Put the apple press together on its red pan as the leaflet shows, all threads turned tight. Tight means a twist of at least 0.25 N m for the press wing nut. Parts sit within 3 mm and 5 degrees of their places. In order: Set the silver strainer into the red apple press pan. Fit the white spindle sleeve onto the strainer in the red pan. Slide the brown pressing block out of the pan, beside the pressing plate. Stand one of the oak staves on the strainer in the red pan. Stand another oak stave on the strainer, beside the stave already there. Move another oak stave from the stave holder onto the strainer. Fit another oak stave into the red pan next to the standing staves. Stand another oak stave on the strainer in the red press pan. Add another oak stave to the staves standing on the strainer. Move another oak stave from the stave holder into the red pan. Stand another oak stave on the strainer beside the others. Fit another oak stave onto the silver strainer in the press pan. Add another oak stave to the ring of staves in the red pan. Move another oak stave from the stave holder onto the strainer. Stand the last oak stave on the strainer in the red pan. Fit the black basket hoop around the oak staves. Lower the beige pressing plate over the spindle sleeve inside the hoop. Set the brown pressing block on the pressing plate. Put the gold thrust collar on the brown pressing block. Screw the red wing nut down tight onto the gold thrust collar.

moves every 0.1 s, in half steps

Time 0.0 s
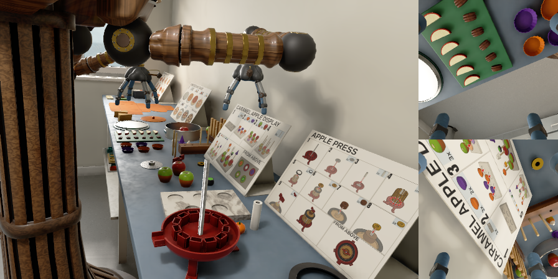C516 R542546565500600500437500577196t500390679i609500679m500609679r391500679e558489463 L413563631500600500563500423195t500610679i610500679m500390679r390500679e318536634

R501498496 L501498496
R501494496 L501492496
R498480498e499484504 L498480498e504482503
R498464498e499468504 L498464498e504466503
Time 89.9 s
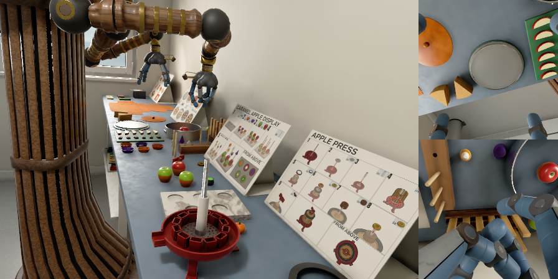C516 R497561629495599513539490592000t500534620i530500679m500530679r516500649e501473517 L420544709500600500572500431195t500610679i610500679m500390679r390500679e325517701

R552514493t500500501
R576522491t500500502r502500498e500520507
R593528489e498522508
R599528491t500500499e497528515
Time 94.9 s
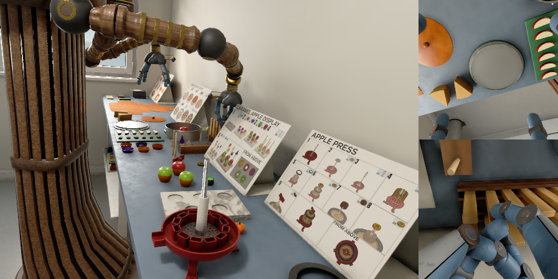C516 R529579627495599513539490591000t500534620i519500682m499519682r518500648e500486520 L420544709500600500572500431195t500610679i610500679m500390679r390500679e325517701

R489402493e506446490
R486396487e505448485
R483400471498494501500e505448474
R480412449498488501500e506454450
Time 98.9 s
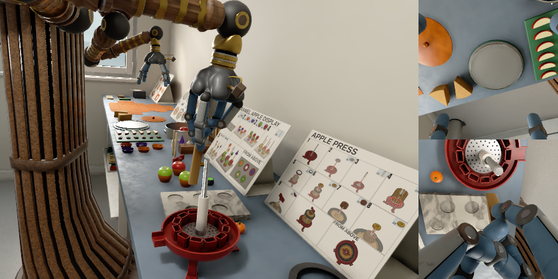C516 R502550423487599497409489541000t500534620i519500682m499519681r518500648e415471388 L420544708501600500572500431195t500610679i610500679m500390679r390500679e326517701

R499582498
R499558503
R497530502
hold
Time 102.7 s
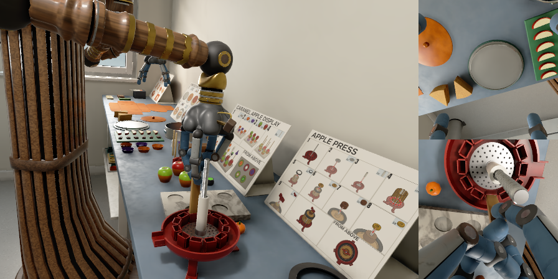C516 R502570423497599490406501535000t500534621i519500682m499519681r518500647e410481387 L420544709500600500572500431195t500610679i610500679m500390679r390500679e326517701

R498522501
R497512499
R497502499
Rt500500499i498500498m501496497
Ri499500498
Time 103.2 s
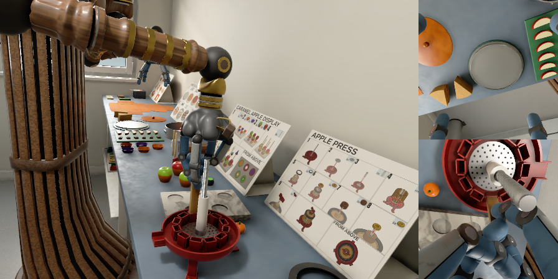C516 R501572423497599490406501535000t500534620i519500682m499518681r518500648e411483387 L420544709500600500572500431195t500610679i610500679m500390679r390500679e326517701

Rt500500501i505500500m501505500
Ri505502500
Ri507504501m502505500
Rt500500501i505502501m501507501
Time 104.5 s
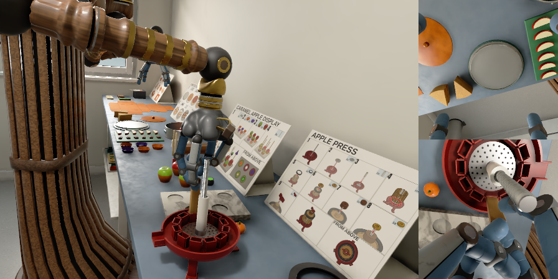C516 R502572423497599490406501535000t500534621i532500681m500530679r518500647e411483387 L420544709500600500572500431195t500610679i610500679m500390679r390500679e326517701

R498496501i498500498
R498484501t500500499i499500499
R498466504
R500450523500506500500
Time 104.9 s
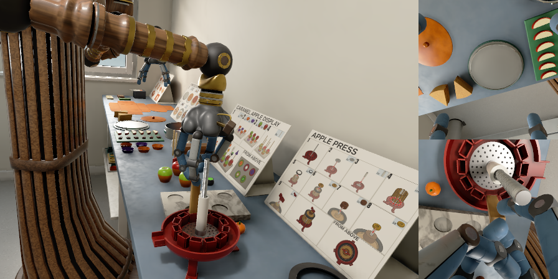C516 R502569423497599490406501535000t500534620i530500679m500530679r518500648e410481387 L420544708500600500572500431195t500610679i610500679m500390679r390500679e326517701

R500444551503512501500t500500501e523472503
R503462580503516501500e542482508
R503486600501520502500t500500502
R504498609501524502500
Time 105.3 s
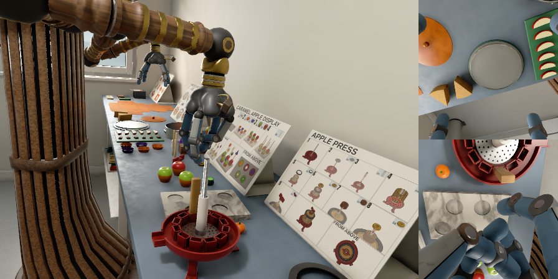C516 R502561439496600491411500546000t500535621i530500679m500530679r518500647e419478389 L420544709500600500572500431195t500610679i610500679m500390679r390500679e326517701

R504500609501524502500
R502500610502522503500e575514526
R502500610504522502500t500499499e579512532
R503498607503524501500e575512533
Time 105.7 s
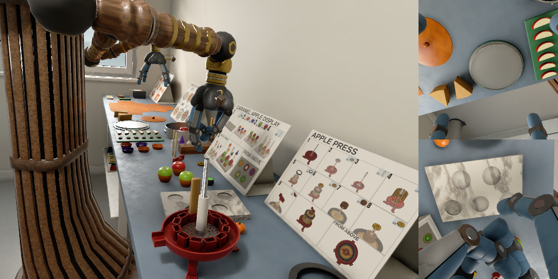C516 R503561463493600493421499562000t500535620i530500679m500530679r518500648e435481395 L420544709500600500572500431195t500610679i610500679m500390679r390500679e326517701

R501498608503524501500
R504498609503522501500
R505500608503522501500t500500501
R503500607503524501500t500500502e579514556
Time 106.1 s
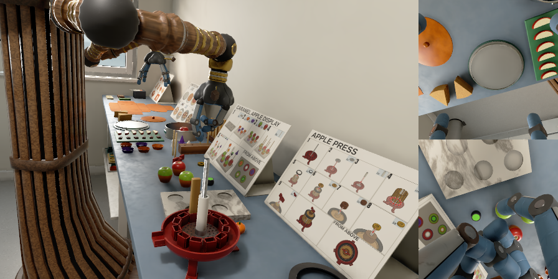C516 R504561488492600495433498575000t500534620i530500679m500530679r518500647e453485404 L420544709500600500572500431195t500610679i610500679m500390679r390500679e326517701

R503500607503524501500e574512556
R503498607503522501500e574516563
R503498607503522501500t500500501e572516567
R503498607503524501500t500500499e568518573
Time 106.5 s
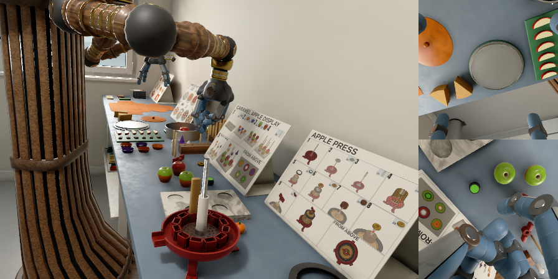C516 R505561512490599498448497585000t500534621i530500679m500530679r518500648e469488418 L420544709500600500572500431195t500610679i610500679m500390679r390500679e325518701

R503500607503524501500e564516574
R503500607504522500500e560510574
R502500606504522500500t500500501
R502498606503522501500
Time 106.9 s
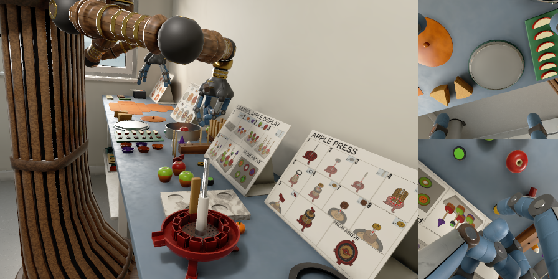C516 R507561536489599501464495593000t500534620i530500679m500530679r518500648e483491436 L420544709500600500572500431195t500610679i610500679m500390679r390500679e326518701

R502498606503524501500t500500502
R502498606502524499500e544508588
R503500605503522498500e539502586
R504500606504522500500e535506591
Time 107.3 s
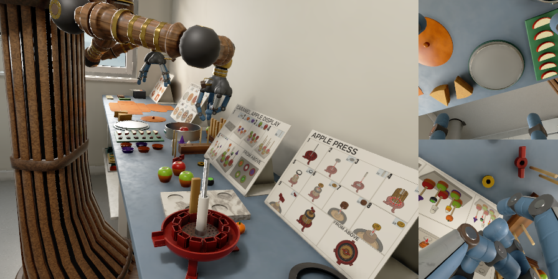C516 R508561560489599503481495598000t500535621i530500679m500530679r518500648e494492456 L420544709500600500572500431195t500610679i610500679m500390679r390500679e325517701

R504500606504524500500t500499499e529510590
R508502604503524498500e525510594
R512504604503522498500e521508595
R514506603504522500500e516508595
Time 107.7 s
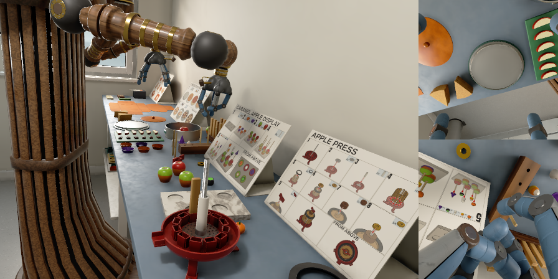C516 R510562585490599507499493600000t500534619i530500679m500530679r518500648e499494477 L420544709500600500572500431195t500610679i610500679m500390679r390500679e325517701

R517508601503524498500t500500501e512506595
R522512601503524498500t500500502e507506595
R525514601503522498500e502506594
R530516598503522498500e498506599
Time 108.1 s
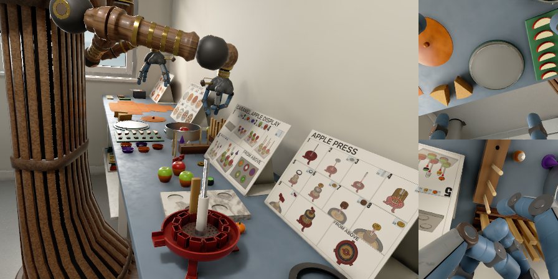C516 R514565608490599509517493598000t500534621i530500679m500530679r518500647e501495499 L420544709500600500572500431195t500610679i610500679m500390679r390500679e325517701

R533516596503524498500t500500501e492506597
R534520594505524497500t500500499e488506595
R536522590504522495500e483504593
R531516572502518496500
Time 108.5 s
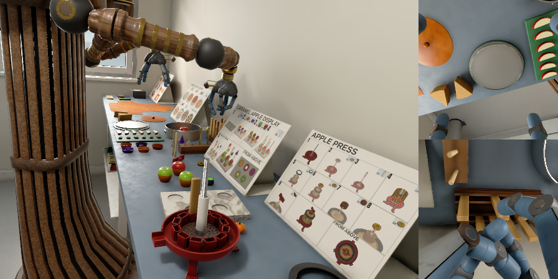C516 R522569630492599512534492594000t500534619i530500679m500530679r518500648e499496520 L420544709500600500572500431195t500610679i610500679m500390679r390500679e325517701

R522510550502512496500t500500501
R511506523
R504500502502502496500t500500502
hold
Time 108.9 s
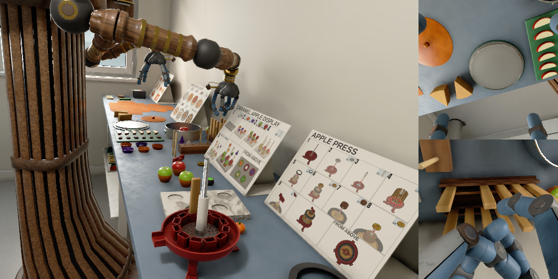C516 R525571637494599513539491591000t500534620i530500679m500530679r518500647e496496528 L420544709500600500572500431195t500610679i610500679m500390679r390500679e325517701

hold
hold
Rt500499499
hold
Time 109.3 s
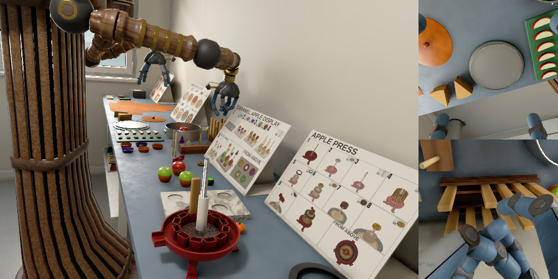C516 R525571637494599513539490591000t500535620i530500679m500530679r518500648e497496528 L420544709500600500572500431195t500610679i610500679m500390679r390500679e325517701

R498498497
hold
Rt500500501
Rt500500502
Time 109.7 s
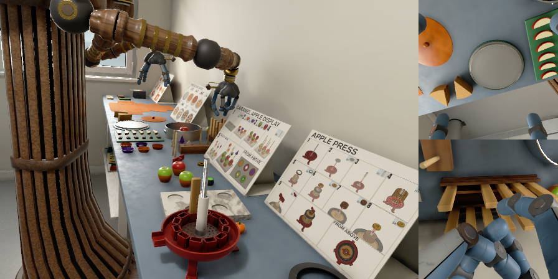C516 R525571637495599513539490591000t500534620i530500679m500530679r518500647e497496528 L420544709500600500572500431195t500610679i610500679m500390679r390500679e325517701

hold
R498506497t500500502
R498516497
R498530497t500500499
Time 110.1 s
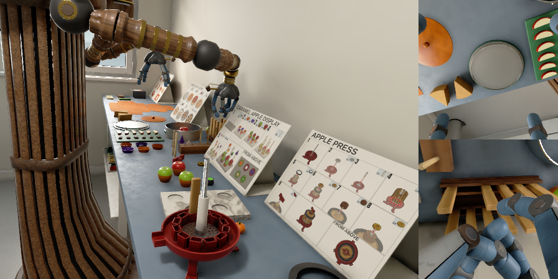C516 R525574636494599513539490591000t500534621i530500679m500530679r518500648e496497528 L420544709500600500572500431195t500610679i610500679m500390679r390500679e325517701

R498542497
R498546497502500499500e493520504
R498540497t500500501
R498528497
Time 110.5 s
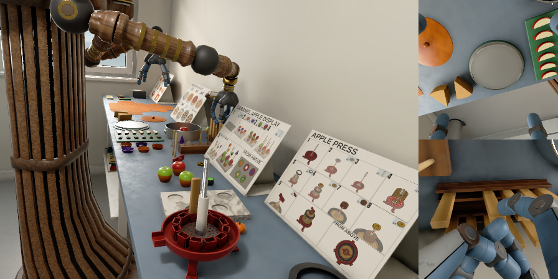C516 R526583636495599514539490591000t500534620i530500679m500530679r518500648e495502528 L420544709500600500572500431195t500610679i610500679m500390679r390500679e325517701

R496520498t500500502
R496512498
hold
hold
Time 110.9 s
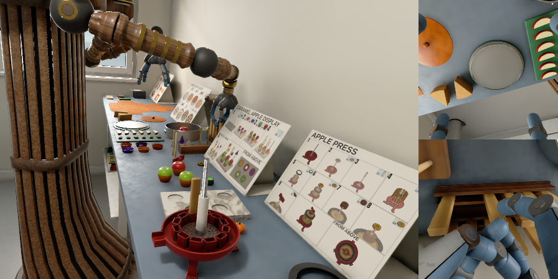C516 R525586636495599514539490591000t500535621i530500679m500530679r518500648e495504528 L420544709500600500572500431195t500610679i610500679m500390679r390500679e325517701

Rt500499499
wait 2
Ri495500500m500495500
Rt500500501
Rt500500502i495500500m500495500
Ri495500500m500495500
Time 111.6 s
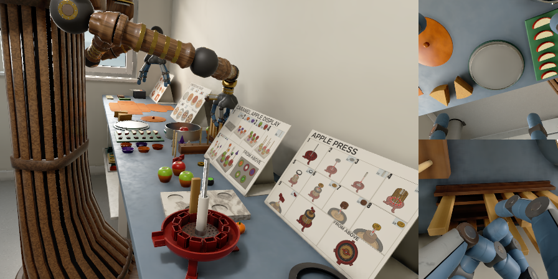C516 R525586636495599514539490591000t500534620i526500679m500526679r518500647e495504528 L420544709500600500572500431195t500610679i610500679m500390679r390500679e325517701

Ri495500500m500495500
Rt500500501i495500500m500495500
Rt500500499i495500500m500495500
Ri495500500m500495500
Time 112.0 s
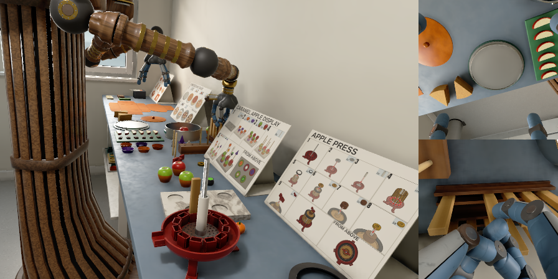C516 R525586636495599514539490591000t500534621i521500679m500521679r518500648e495504528 L420544709500600500572500431195t500610679i610500679m500390679r390500679e325517701

Ri495500499m500495499
Ri495501499m501495499
Rt500500501i495503499m502495499
Rt500500502i495504499m504495499
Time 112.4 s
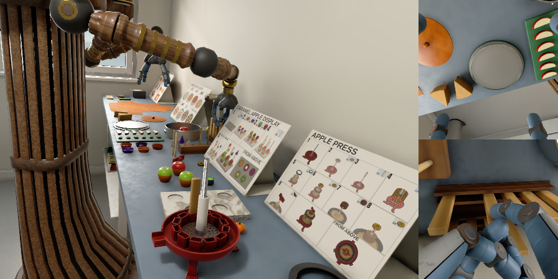C516 R525586636495599514539490591000t500534620i518499680m499518680r518500647e495504528 L420544709500600500572500431195t500610679i610500679m500390679r390500679e325517701

R498496497i494505499m505494499
R498486497t500500502i492506497m506493498
R499470498
R496442498
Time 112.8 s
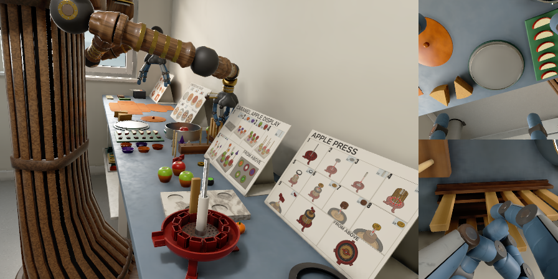C516 R525583636495599514539489591000t500534621i518500681m499520682r518500648e495502528 L420544709500600500572500431195t500610679i610500679m500390679r390500679e325517701

R493420495e511458498
R489404493e513448495
R486398487e512450493
R485402470499496503500e513456474
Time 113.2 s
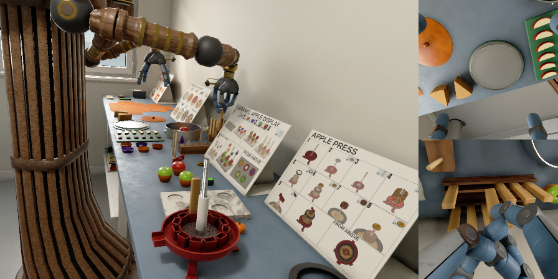C516 R524563635495599514539489591000t500534621i518500681m499520682r518500648e498493524 L420544709500600500572500431195t500610679i610500679m500390679r390500679e325517701

R483414447499492503500e515464454
R480440422498490501500e515478431
R479466401498488501500e513492416
R481482393499486503500e508504407
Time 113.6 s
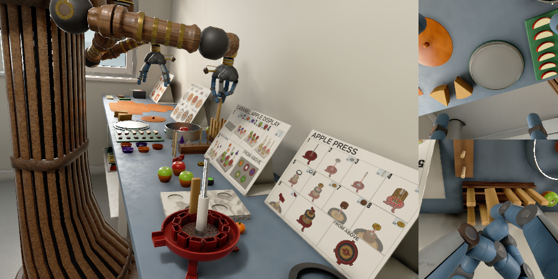C516 R520550620495599513533489594000t500534621i518500681m499520682r518500648e502487508 L420544709500600500572500431195t500610679i610500679m500390679r390500679e325517701

R483490392498484504500e503506410
R483494392497484502500e499504410
R486494392497484502500e494504411
R489494390497484502500e491502413
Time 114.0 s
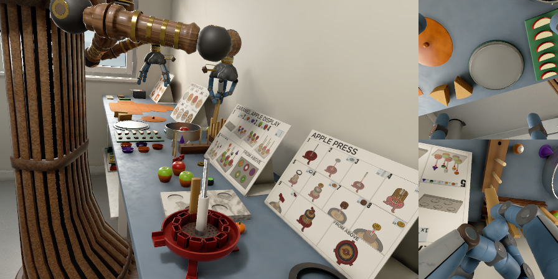C516 R517548596493599512522490597000t500534621i518500681m499520682r518500648e502488486 L420544709500600500572500431195t500610679i610500679m500390679r390500679e325518701

R490494392497484502500e486504413
R492496391499484503500e482504413
R492496391499486503500e477502414
R494494390497486502500e474500416
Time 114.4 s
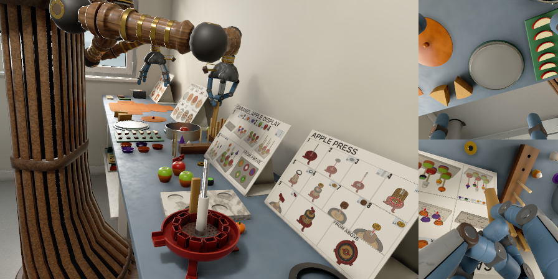C516 R515547576492599510512491599000t500534621i518500681m499520682r518500647e497489464 L420544709500600500572500431195t500610679i610500679m500390679r390500679e325518701

R495494392497484502500e470500418
R495496392498484501500e466498418
R495496392498486501500e461498418
R495494392498486501500e458496420
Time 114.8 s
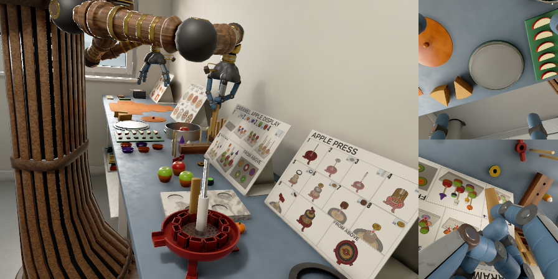C516 R514546549491599508499492600000t500534621i518500681m499520682r518500648e489488445 L420544709501600500572500431195t500610679i610500679m500390679r390500679e325518701

R493494393497486502500
R493496393496484500500
R496496394497484499500
R496494394498486501500e445492430
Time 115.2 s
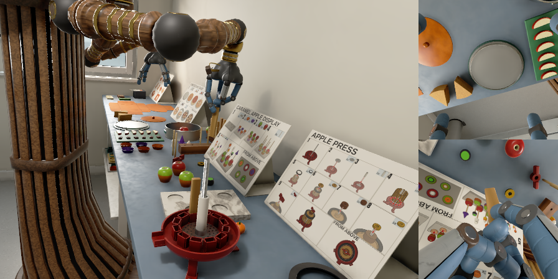C516 R514545526490599506488493599000t500534621i518500681m499520682r518500647e478489428 L420544709500600500572500431195t500610679i610500679m500390679r390500679e326518701

R495494392498486501500e444488436
R495494392497486499500e441492439
R493496393497486499500e438498441
R494494395498486501500e437490444
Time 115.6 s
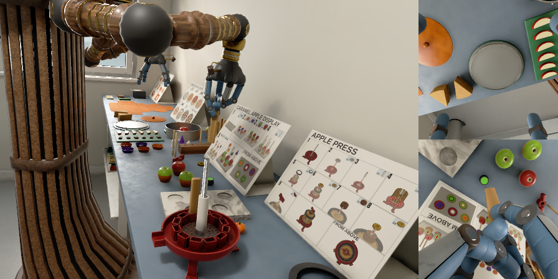C516 R513544503490599504477494597000t500534621i518500681m499520682r518500648e464487413 L420544709500600500572500431195t500610679i610500679m500390679r390500679e325518701

R496494394498486501500e439452448
R496494394497486499500e436448450
R494494395497486499500e438472457
R493494393498486501500e439494464
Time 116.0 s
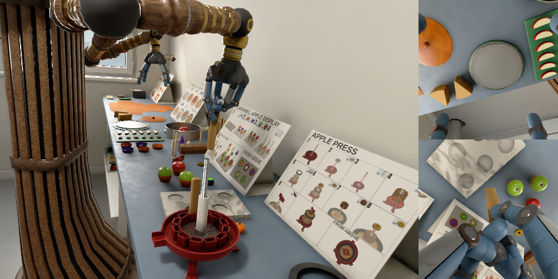C516 R512543480490599502466494594000t500534621i518500681m499520682r518500648e449480401 L420544709500600500572500431195t500610679i610500679m500390679r390500679e325518701

R493494393498486501500e438494465
R494494395497486499500e441492470
R495496396497484499500e445494474
R495492396497484499500e447492477
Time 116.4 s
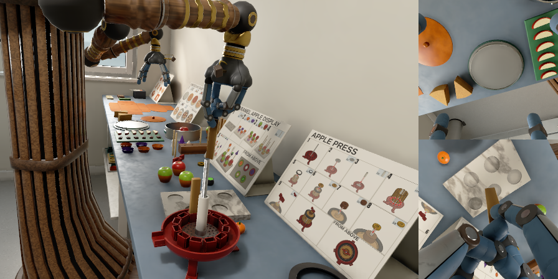C516 R511542456489599500456495589000t500534621i518500681m499520682r518500648e435479394 L420544709500600500572500431195t500610679i610500679m500390679r390500679e326518701

R494494395497486499500e446492478
R495492396497486499500e449486481
R493500397497486499500e457494486
R494518406497488499500e461508488
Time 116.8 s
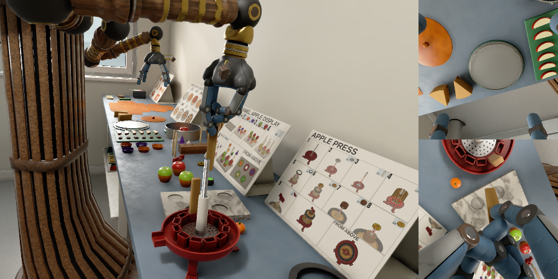C516 R510541436489599499447496585000t500534621i518500681m499520682r518500648e423478390 L420544708501600500572500431195t500610679i610500679m500390679r390500679e326518701

R496544419497490499500e467522491
R497574451497494499500e479538496
R497590483e491544501
R497582499499498498500
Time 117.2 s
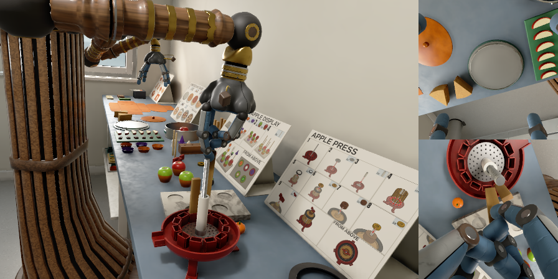C516 R510556421490599497442496581000t500534621i518500681m499520682r518500648e419485389 L420544708500600500572500431195t500610679i610500679m500390679r390500679e326518701

R498558501
R498530504
hold
R497498502
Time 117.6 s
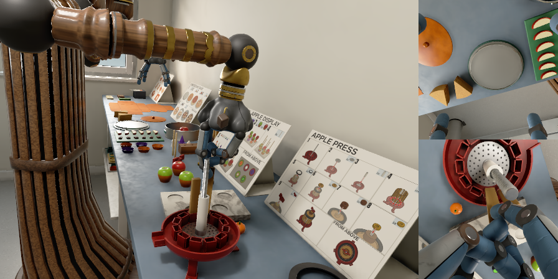C516 R510564421490599497441496581000t500534621i518500681m499520682r518500648e418490390 L420544708500600500572500431195t500610679i610500679m500390679r390500679e326518701

hold
hold
R497496499505500497500
R496496498510500497500
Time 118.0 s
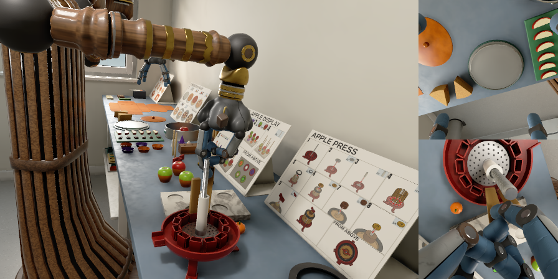C516 R510564421491600498441496581000t500534621i518500681m499520682r518500647e417490389 L420544709500600500572500431195t500610679i610500679m500390679r390500679e326518701

R496496498513500495500
R496496498513500495500
R495496499
hold
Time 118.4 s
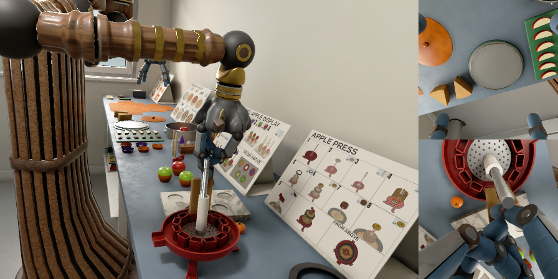C516 R509563421494600506441491580000t500534621i518500681m499520682r518500648e413493389 L420544708500600500572500431195t500610679i610500679m500390679r390500679e326518701

hold
hold
hold
hold
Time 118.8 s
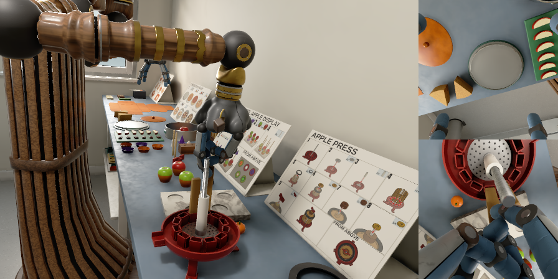C516 R509563421494600506441491580000t500534621i518500681m499520682r518500647e413493389 L420544709500600500572500431195t500610679i610500679m500390679r390500679e326518701

hold
R497498502
hold
hold
hold
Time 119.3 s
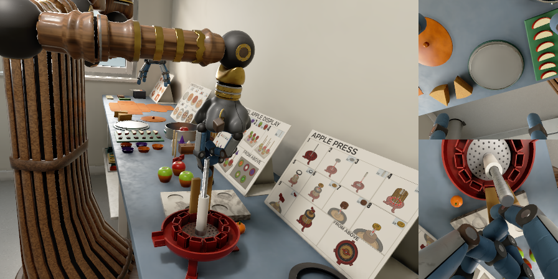C516 R509563421494600506441491580000t500534621i518500681m499520682r518500648e413493389 L420544708500600500572500431195t500610679i610500679m500390679r390500679e326518701

R497502499501512502500
R499504498502520503500
R499506498502514503500
R499508498
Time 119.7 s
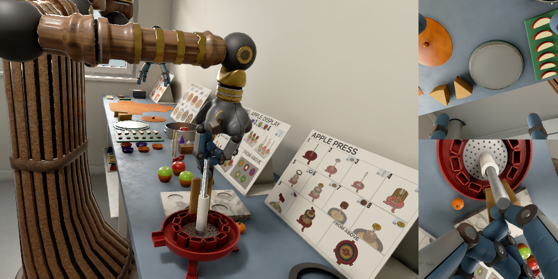C516 R509565421492599508449489585000t500534621i518500681m499520682r518500647e414494389 L420544708500600500572500431195t500610679i610500679m500390679r390500679e326518701

R497512499e500500500
R497512502
hold
R498500501
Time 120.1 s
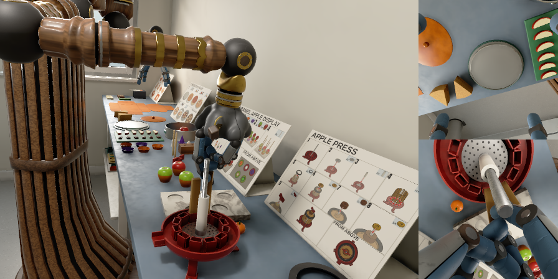C516 R509567421492599508449489586000t500534621i518500681m499520682r518500648e414494389 L420544708500600500572500431195t500610679i610500679m500390679r390500679e326518701

hold
hold
R497510499
R497520499
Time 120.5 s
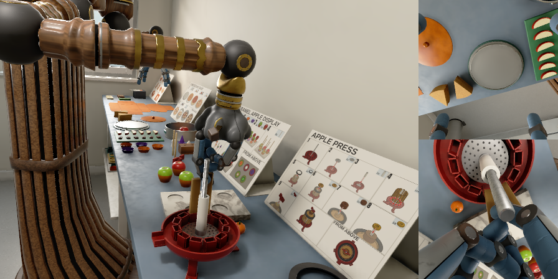C516 R509568421492599508449489586000t500534621i518500681m499520682r518500648e414495389 L420544709500600500572500431195t500610679i610500679m500390679r390500679e326518701

R498524501
R498520501
R498512501
hold
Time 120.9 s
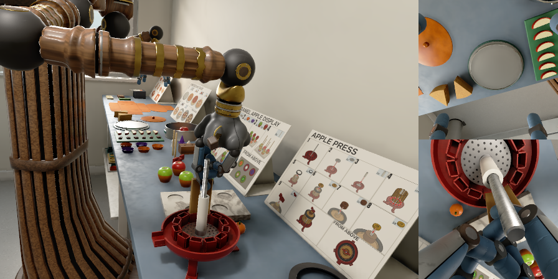C516 R509572421492599508449489586000t500534621i517500681m499520682r518500648e414498390 L420544708500600500572500431195t500610679i610500679m500390679r390500679e326518701

Rt500500498i498500498
Rt500500499
Ri505500500m500505500
Ri505503500m499505500
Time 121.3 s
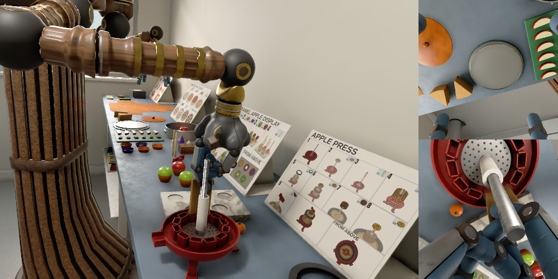C516 R509572421492599508449489586000t500534620i519498681m500519682r518500648e414498390 L420544709500600500572500431195t500610679i610500679m500390679r390500679e326518701

Rt500500501i505505500m498505500
Rt500500502i507503501m498506501
Ri505500500m500505500
Ri505498500m501505500
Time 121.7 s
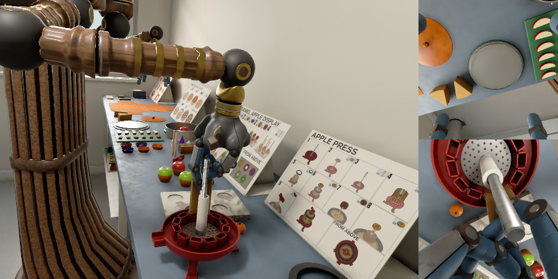C516 R509572421492599508449489586000t500535621i527502681m499527682r518500648e414498390 L420544708500600500572500431195t500610679i610500679m500390679r390500679e326518701

Rt500499499i505498500m501505500
Ri504499499m501505500
Rm501504499
Ri500500498
